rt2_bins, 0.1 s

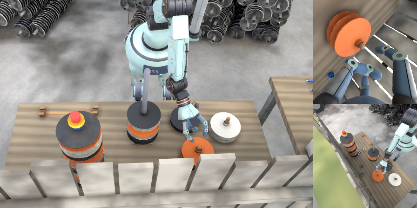R 524 136 131, 71 34 -61, 56 26 79, 53, tips 0 28 102, 33 18 147, -32 19 147. Base. Camera 1224 -177 1335, -59 10 -80, 7 99 7

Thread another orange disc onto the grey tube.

0 130 129 117 127 128 124 160 128 128 128 128 128 128 128 128 128 128 128 128
